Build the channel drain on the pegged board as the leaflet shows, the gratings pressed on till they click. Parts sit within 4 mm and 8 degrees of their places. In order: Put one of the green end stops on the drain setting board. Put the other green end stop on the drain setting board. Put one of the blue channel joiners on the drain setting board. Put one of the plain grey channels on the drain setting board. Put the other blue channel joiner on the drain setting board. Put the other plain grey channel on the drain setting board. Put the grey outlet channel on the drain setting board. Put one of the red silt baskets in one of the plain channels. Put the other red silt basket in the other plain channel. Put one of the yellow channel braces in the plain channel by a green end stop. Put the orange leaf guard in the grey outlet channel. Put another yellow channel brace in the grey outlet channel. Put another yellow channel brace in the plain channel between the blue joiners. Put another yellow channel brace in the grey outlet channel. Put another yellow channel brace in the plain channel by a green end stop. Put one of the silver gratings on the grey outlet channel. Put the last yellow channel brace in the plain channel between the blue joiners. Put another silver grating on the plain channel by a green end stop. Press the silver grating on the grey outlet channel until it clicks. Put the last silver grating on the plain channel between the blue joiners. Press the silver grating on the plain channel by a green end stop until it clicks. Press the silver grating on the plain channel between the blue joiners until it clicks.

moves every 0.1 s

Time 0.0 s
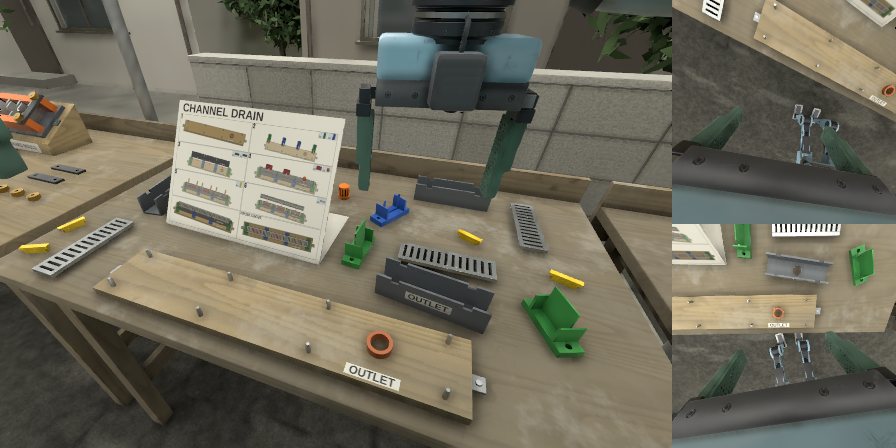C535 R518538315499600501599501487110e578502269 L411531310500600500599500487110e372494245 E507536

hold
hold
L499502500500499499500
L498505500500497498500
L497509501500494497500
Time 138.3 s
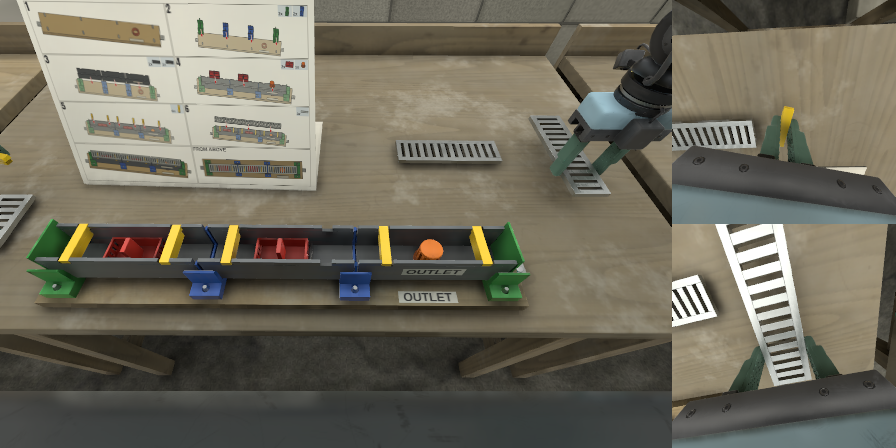C556 R596593336500600501600500499055e625539264 L349593344501600500528500596011e369539270 E500556

hold
hold
L502499500
L513496496500503500500
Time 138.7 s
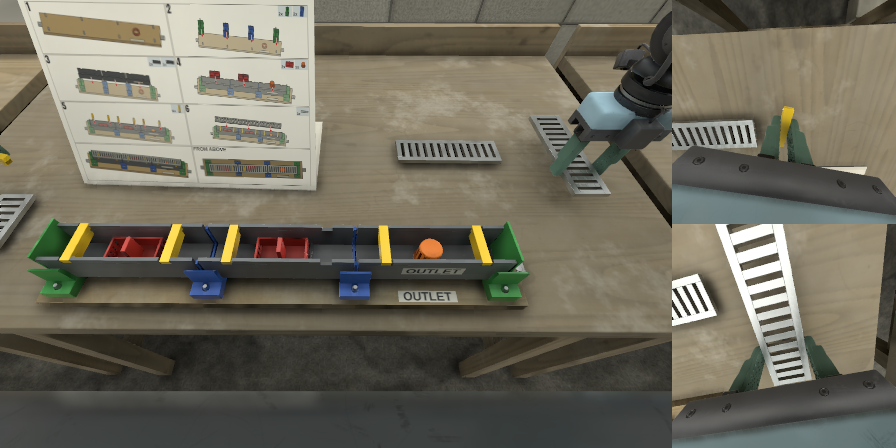C556 R596593336500600501600500499055e625539264 L349593344501600500528499596011e368539270 E500556

L525492492500507500500
L536490489500510500500
L545490487500512499500
L549492485500513499500
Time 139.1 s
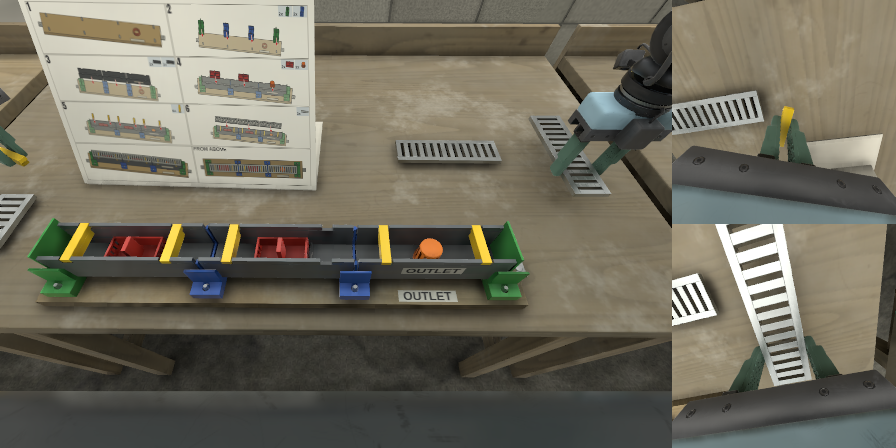C556 R596593336500600501600500499055e625539264 L364589340500600501541499591011e363539263 E500556

L549493485500513499500e494496491
L550494485499513500500e498495497
L550494485499512500500e500497500
L550495486500512499500e502499503
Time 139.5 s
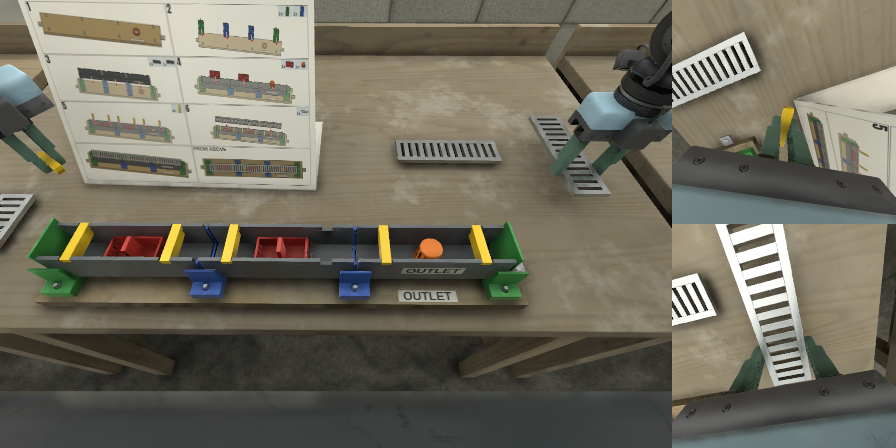C556 R596593336500600501600500499055e625539264 L386586333500600500558500582011e361537260 E500556

L550494486500513499500e504498506
L550494485499513499500e506496509
L549494485499513500500
L549493486500513500500
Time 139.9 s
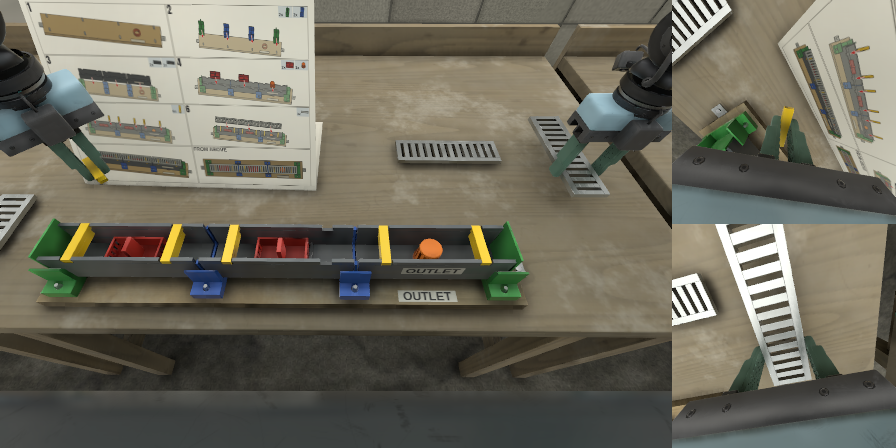C556 R596593336500600501600500499055e625539264 L408584327500600500573500569011e364536264 E500556

L549494486500512499500
L549495485500512499500
L550494485500513500500e516495519
L550494485500513500500e521492522
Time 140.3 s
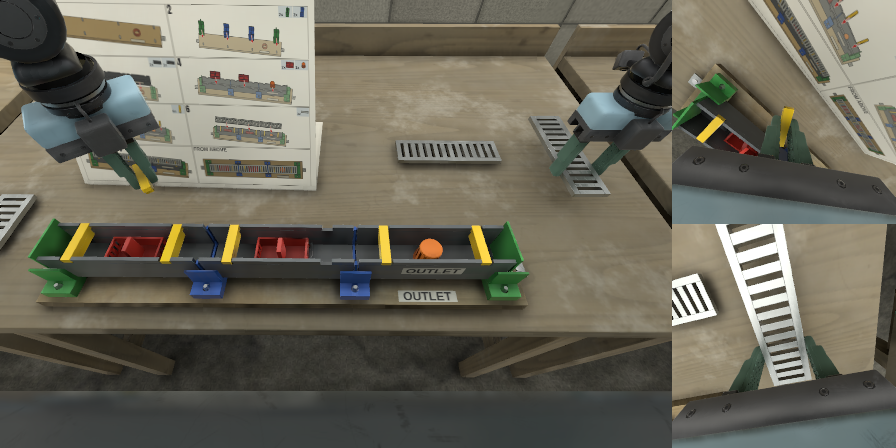C556 R596593336500600501600500499055e625539264 L430581320500600501585499553011e370535271 E500556

L549494486500513500500
L549494486500513499500
L549494485499512499500
L550494485499512500500
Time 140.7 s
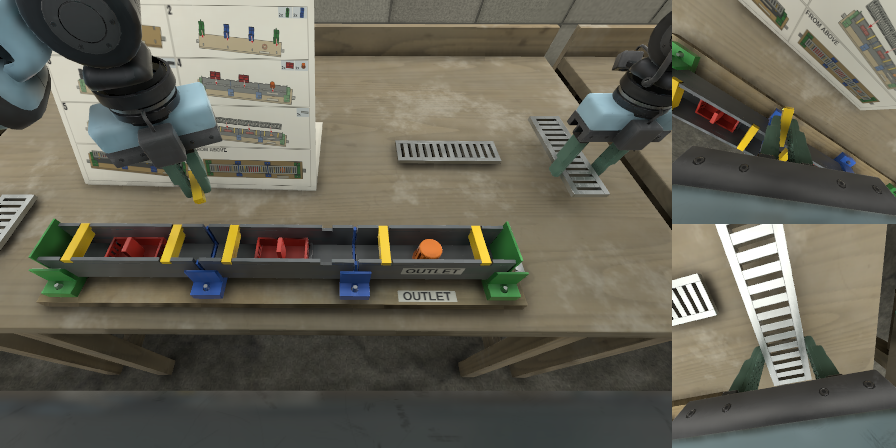C556 R596593336500600501600500499055e625539264 L451579314501600500593499536011e381533282 E500556

L550494485500513500500e536491523
L549494486500513499500
L549495485500513499500
L549497485500513500500
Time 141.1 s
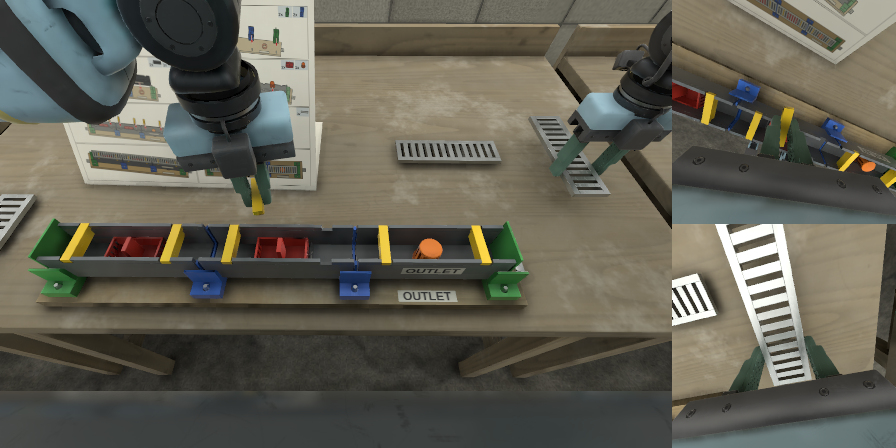C556 R596593336500600501600500499055e625539264 L473576307501600500599499517011e398530291 E500556

L548499486500512500500
L540502489500510499500
L530504491500508499500
L517504495e514497503
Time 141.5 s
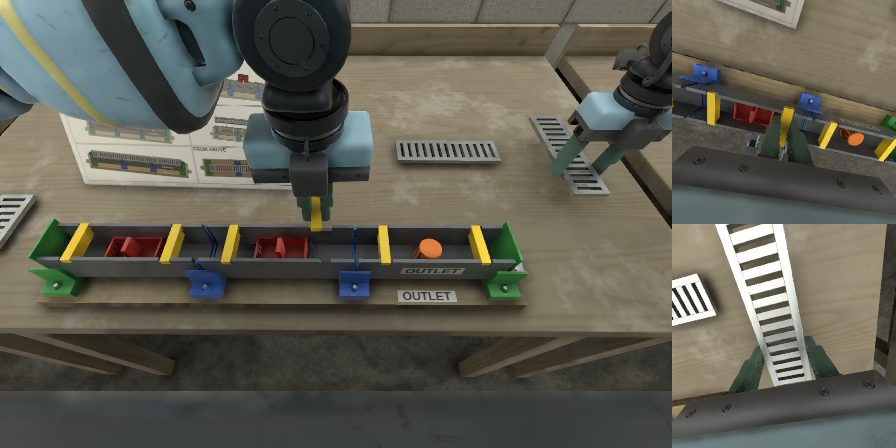C556 R596593336500600501600500499055e625539264 L491577302501600500600499501011e414530296 E500556

L507502498501502500500e506497501
hold
L500500499500500500500
hold
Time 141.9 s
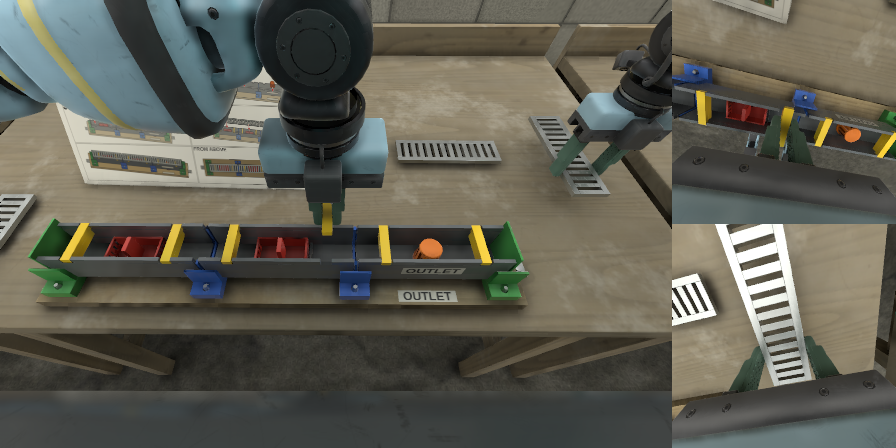C556 R596593336500600501600500499055e625539264 L493577301501600500600499499011e416530297 E500556

L499500500
hold
hold
hold
L499505492
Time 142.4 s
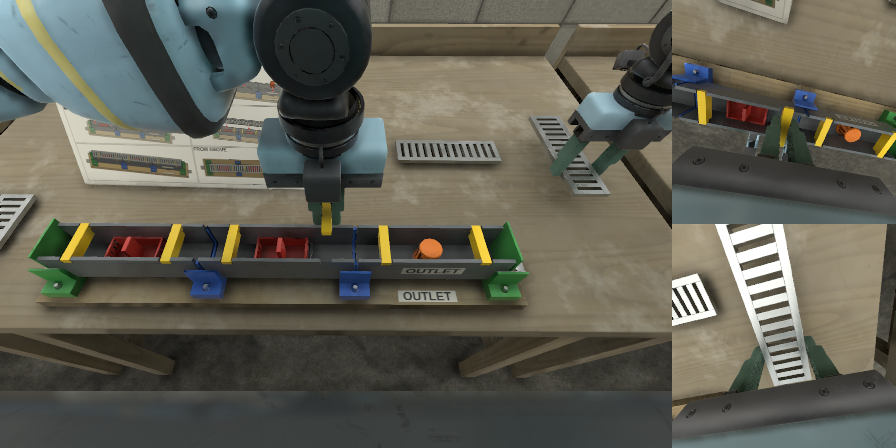C556 R596593336500600501600500499055e625539264 L492577301501600500600499500011e415530297 E500556

L498511486499500501500
L499513489
L500512495
L500512498
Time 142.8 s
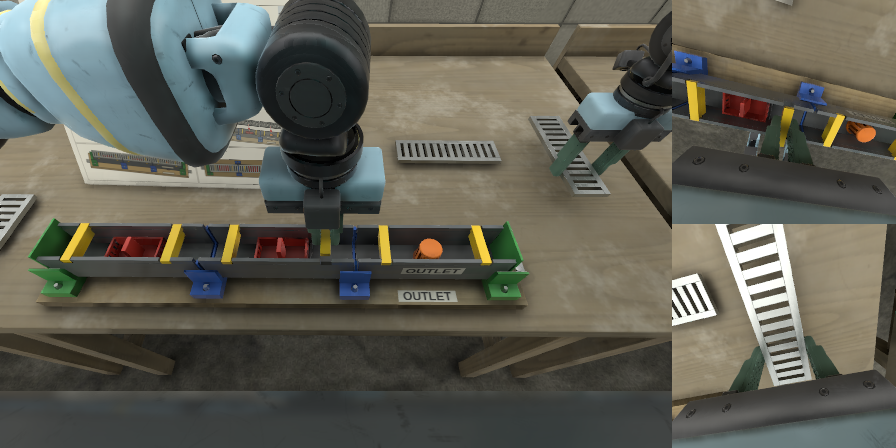C556 R596593336500600501600500499055e625539264 L492583297500600499600500500011e415532297 E500556

L500512499
L500512500
L500512500
L500507500
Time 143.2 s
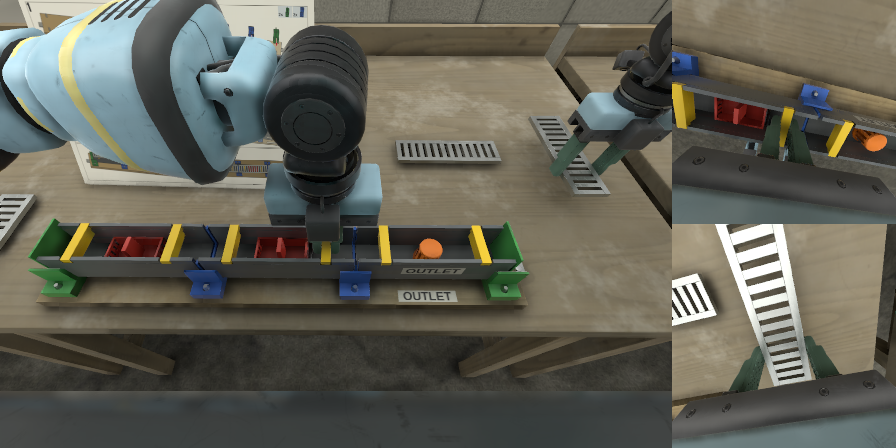C556 R596593336500600501600500499055e625539264 L492588297500600499600500500011e415536297 E500556

hold
hold
L500502500500501500513
hold
L500502500500500500500
